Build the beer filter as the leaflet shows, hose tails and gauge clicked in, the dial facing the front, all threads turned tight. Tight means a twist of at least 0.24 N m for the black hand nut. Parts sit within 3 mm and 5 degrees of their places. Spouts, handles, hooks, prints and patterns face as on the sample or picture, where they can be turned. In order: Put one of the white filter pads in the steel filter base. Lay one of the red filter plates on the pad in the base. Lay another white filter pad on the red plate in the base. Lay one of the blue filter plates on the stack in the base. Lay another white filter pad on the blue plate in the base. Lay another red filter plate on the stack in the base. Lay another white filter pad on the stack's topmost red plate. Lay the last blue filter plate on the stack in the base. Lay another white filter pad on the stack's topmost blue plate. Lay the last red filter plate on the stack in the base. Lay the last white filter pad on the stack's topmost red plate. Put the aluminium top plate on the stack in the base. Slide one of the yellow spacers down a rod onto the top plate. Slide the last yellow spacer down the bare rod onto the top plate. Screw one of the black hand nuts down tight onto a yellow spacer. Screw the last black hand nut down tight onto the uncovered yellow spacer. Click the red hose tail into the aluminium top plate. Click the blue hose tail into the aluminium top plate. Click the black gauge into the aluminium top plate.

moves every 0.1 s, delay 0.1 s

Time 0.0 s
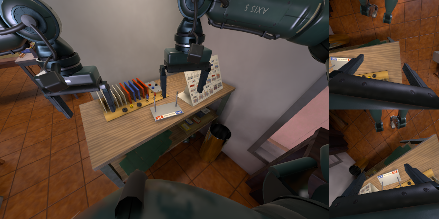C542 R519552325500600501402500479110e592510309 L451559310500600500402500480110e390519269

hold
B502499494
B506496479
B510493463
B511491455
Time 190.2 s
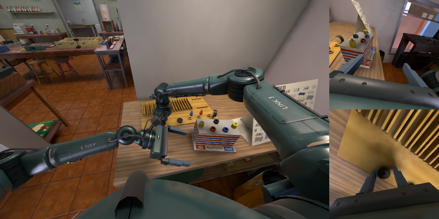C542 R503624357500600500554500584047e565543323 L527595301596529495494502400110e404578275

R500500500
hold
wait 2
R499499500
R500492500500500500490
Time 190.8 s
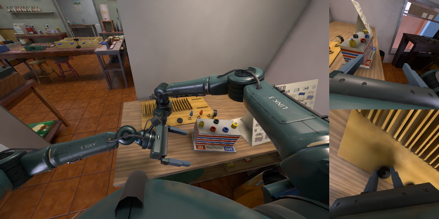C542 R503624356500600500555500584033e565543323 L527595301596529495494502400110e404578275

R500483500
R500467500e505479499
R499454500
R500447501
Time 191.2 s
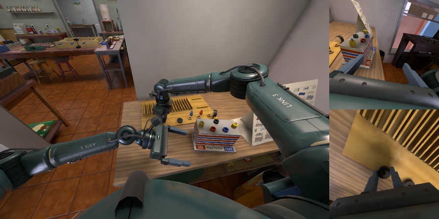C542 R502617356500600500555500584033e566539323 L527595301596529495494502400110e404578275

R500449500
R500461500
R500475500500497500500
R500488500500482500500
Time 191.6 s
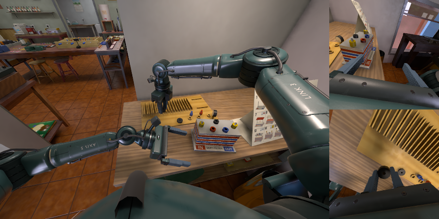C542 R502597356500600500554500584033e568529322 L527595301596529495494502400110e405578275

R500496500500464500500
R500500500500451500500
R500501500500445500500
R500501500499442501500e499503501
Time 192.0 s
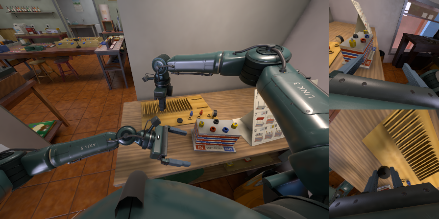C542 R502594356500600500514500599033e569529322 L527595301596529495494502400110e405578275

R500500501499442501500
R500500501500442501500
R500500500500443500500
R500500499500442500500
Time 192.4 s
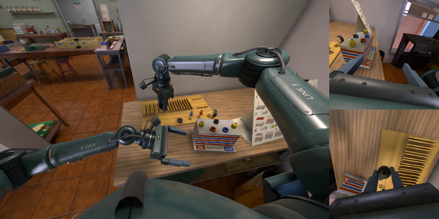C542 R502594357500600500437500577033e569530322 L527595301596529495494502400110e405578275

R500500500500442500500
R500500500500446500500
R501500500500453500500 L500501501
R507498496500469500500e507497499 L502503506
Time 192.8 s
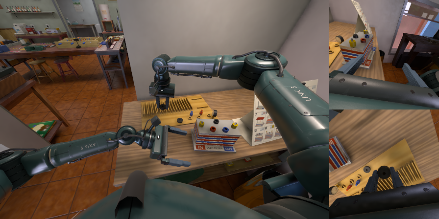C542 R502594356500600500400500507033e569532322 L527595301596529495494502400110e404578275

R515495492500483500500 L506506514499500500500
R528489485500486500500 L511512526
R539485480499484500500 L515518537499501500500
R545483476499482500500 L518521544
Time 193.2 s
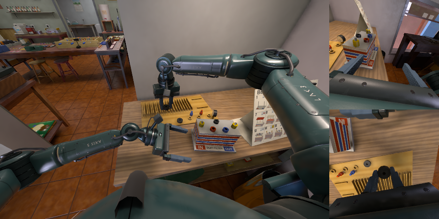C542 R509592353500600501404501473033e577531321 L529598307596529494494501400110e409580277

R548482474500480500500 L520522546499500500500
R549482473500480500500 L520520542
R549481474499480500500 L520519536499500500500
R547483475499481500500 L521515524
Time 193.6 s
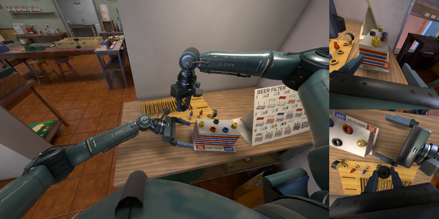C542 R528584343500600501415501448033e597529313 L537606325596528493493500400110e426586282

R543486477500482500500 L521511512
R532493482500486499500 L520508504
R520500489499492499500e516500485 L519507500
R509504496499496499500 L514505499
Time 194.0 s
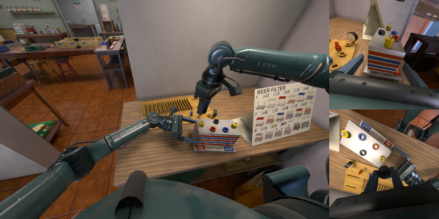C542 R545579334499600502430501428033e613530301 L546611332596528492492500400110e439587284

R503505499500499500500 L509503500
L504501500
hold
hold
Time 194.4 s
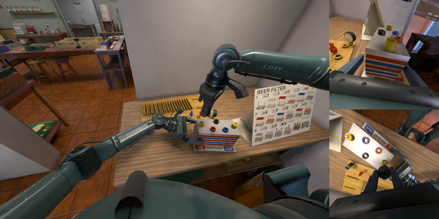C542 R548581332500600501433501426033e615530299 L550613331596528493493500400110e443587285

L500501500500500500471
hold
L500500500
hold
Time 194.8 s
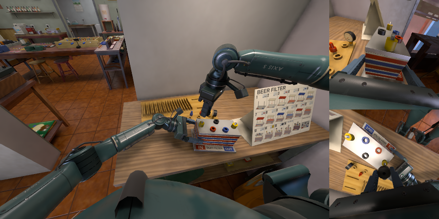C542 R547581333500600501433501426033e615530299 L550613331596528493493500400096e443587284

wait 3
L500499500500500500491
R500501500
hold
hold
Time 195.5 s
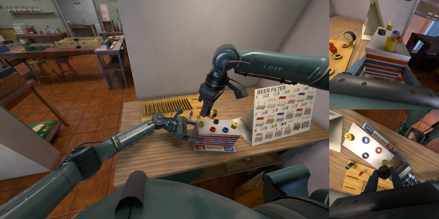C542 R547581333500600501433501426033e615530299 L550613331596528493493500400088e443587284

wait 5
R500503500
R499508499
R499515499
R499520499
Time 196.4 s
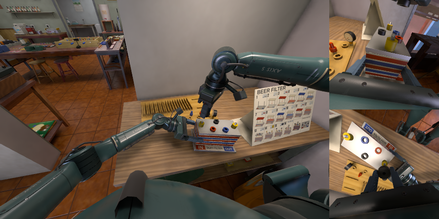C542 R547583332500600501433501426033e615530299 L550613331596528493493500400088e443587284

R499520500
R499517499
R499512500
R500509499
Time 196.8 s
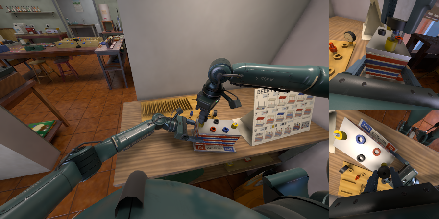C542 R547591332500600501433501426033e615533300 L550613331596528493493500400088e443587284

R500506500
R500504500
R500503500
R500502500500503500500
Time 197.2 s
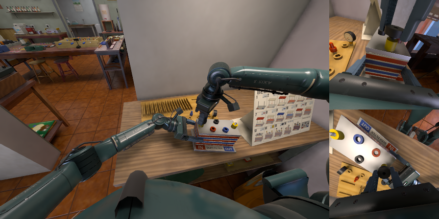C542 R547593332500600501433501426033e615534300 L550613331596528493493500400088e443587284

R500502500500518500500
R500502500500536500500
R500503500500549500500e498498501
R500503500500556500500
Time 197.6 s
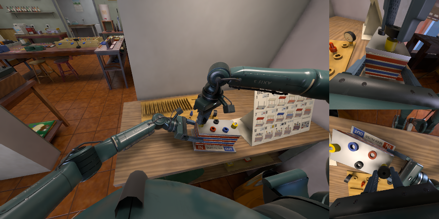C542 R547593333500600501412501453033e615534300 L550613331596528493493500400088e443587285

R500503500500558500500
R499502500500559500500
R499502500500559500500e500497500
R499502500500559500500
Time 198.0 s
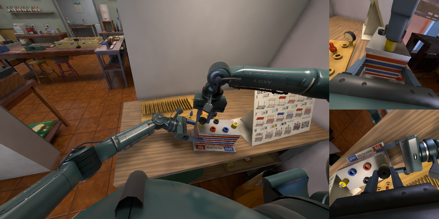C542 R547593333500600501405500532033e615534300 L550613331596528493493500400088e443587285

R499502500500559500500
R499503500500559500500
R499503500500558500500
R499503500500558500500e500498500
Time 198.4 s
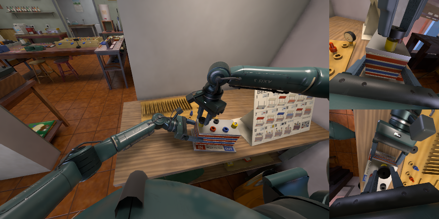C542 R547593333500600501460499592033e615533300 L550613331596528493493500400088e443587285

R499503500500558500500
R499503500501558500500
R499503500501558500500
R499502500500559500500e498496501
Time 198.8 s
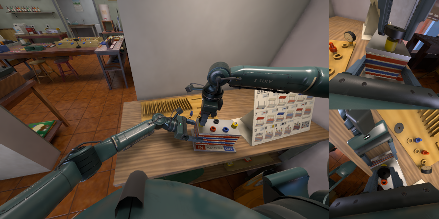C542 R547593332500600501540499592033e615533300 L550613331596528493493500400088e443587285

R499502500500559500500
R499502500501559500500
R499502500500558500500
R499503500500558500500
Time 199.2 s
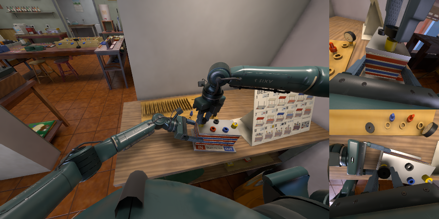C542 R547593332500600501595500532033e615532300 L550613331596528493493500400088e443587285

R499503500500559500500e498497501
R500503500500559500500
R500503500500559499500
R500503500500559499500
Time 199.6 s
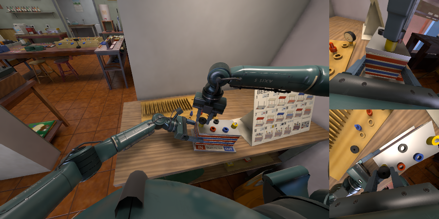C542 R547593332500600501588501452033e615531300 L550613331596528493493500400088e443587285

R500503500500559500500
R500503500500558500500e498499501
R500503500500554500500
R500502500500547500500
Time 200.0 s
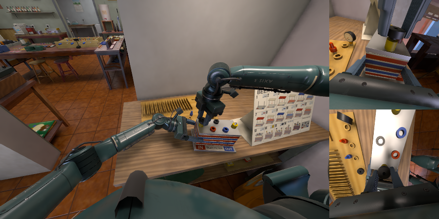C542 R547593332500600501524501403033e615531300 L550613331596528493493500400088e443587285

R500502500500529500500
hold
R500502500500503500500
hold
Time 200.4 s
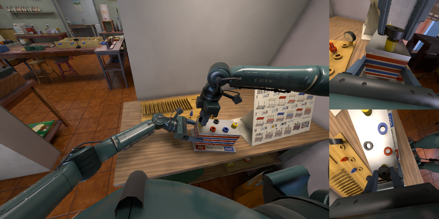C542 R547593332500600501490501400033e615531300 L550613331596528493493500400088e443587285

hold
R500502500500499500513
R500502500500495500500
R500502500500477500500
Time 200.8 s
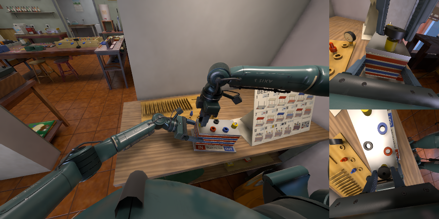C542 R547594332500600501491501400041e615531300 L550613331596528493493500400088e443587284

R500500500500459500500e498498501
R500500500500447500500
R500499500500444500500
R500500500500443500500
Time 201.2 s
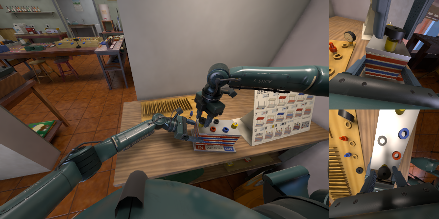C542 R547594332500600501548501412046e615531300 L550613331596528493493500400088e443587284

R500500500500442500500e500500500
R500500500500442500500
R500499500500441500500
R500500499500442500500
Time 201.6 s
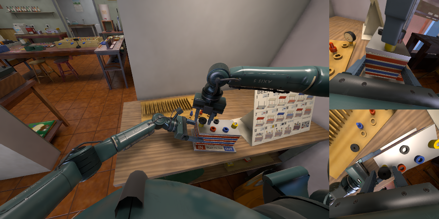C542 R547594332500600501597500476046e615532300 L550613331596528493493500400088e443587284

R500500499500442500500e500500500
R500500500500442500500
R500500500500442500500
R500500500500443500500e500500500
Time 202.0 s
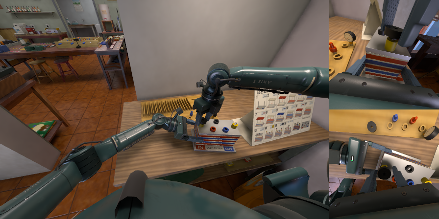C542 R547594332500600501583499556046e615533300 L550613331596528493493500400088e443587284

R500500500500443500500
R500500500500441500500
R500500500500442500500
R500500500500442500500e501499499
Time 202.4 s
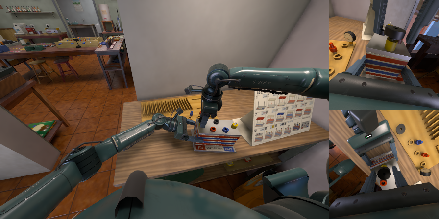C542 R547594332500600501515499599046e615533300 L550613331596528493493500400088e443587284

R500500499500442500500
R499500499500442500500
R500500500499442500500
R500500500499443500500e500498500
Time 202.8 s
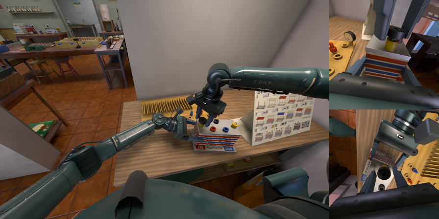C542 R547594332500600501437499578046e615533300 L550613331596528493493500400088e443587285

R500499500500442500500
R500499500500442500500
R500500500500442500500
R500501500500442500500
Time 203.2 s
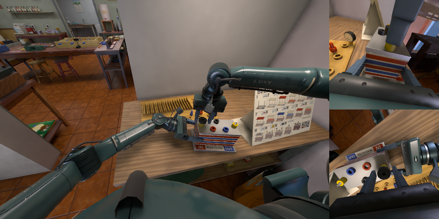C542 R547593332500600501400500505046e615533300 L550612331596528493493500400088e443587285

R500500500500443500500e500499500
R500500500500444500500
R500499500500449500500
R500500499500469500500
